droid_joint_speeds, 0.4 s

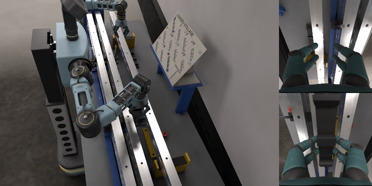R joints 106 95 -97 131 95 -98 35, 338 -358 304, 0 0 -100, 100 2 0, 33, tips 19 -23 130, 19 26 131, -19 26 131, -19 -24 130. L joints 82 86 -74 118 93 -97 33, 390 369 303, 0 0 -100, -100 -1 0, 36, tips 19 26 131, 19 -26 131, -19 -27 131, -19 26 131. Torso joints 736. Base. Camera 86 -1060 1265, 22 64 -74, 97 -25 8

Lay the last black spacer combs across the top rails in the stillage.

[0.00, 0.00, 0.00, 0.00, 0.00, 0.00, 0.00, 0.84, 0.000, 0.000, 0.000, 0.000, 0.000, 0.000, 0.000, 0.000, 0.000, 0.000, 0.000, 0.000, -0.21, -0.42, -0.12, -0.77, -0.25, 0.27, -0.39, 0.50, 0.000, 0.018, 0.000, 0.000, -0.018, 0.000, 0.000, -0.017, 0.000, 0.000, 0.018, 0.000, 0.000, 0.000, 0.000, 0.000]
